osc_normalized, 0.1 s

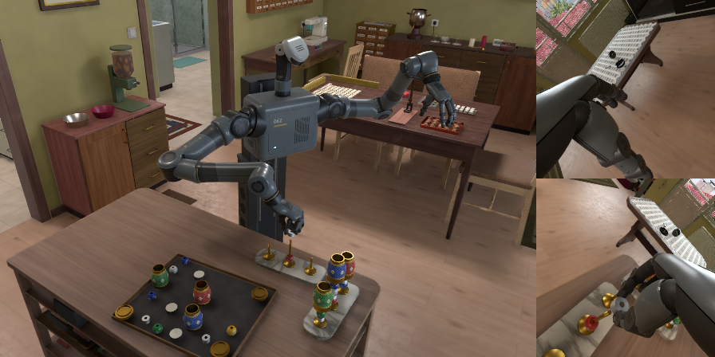R 472 -207 165, 0 1 -100, 66 75 0, 7, tips 17 31 123, 25 64 124, 6 45 63, -14 43 56. L 423 462 445, 0 0 -100, -100 0 0, 96, tips 17 13 122, 29 -106 123, 6 -107 125, -18 -107 121. Camera 1442 -857 1020, -76 43 -49, 49 87 2

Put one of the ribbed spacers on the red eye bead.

[-0.001, -0.003, -0.017, 0.000, 0.000, 0.000, 1.00, 0.000, 0.000, 0.000, 0.000, 0.000, 0.000, 0.000, 0.000, 0.000, 0.000, 0.000, 0.000, 0.000, 0.000, 0.000, 0.000, 0.000, 0.000, -1.00, 0.000, 0.000, 0.000, 0.000, 0.000, 0.000, 0.000, 0.000, 0.000, 0.000, 0.000, 0.000]
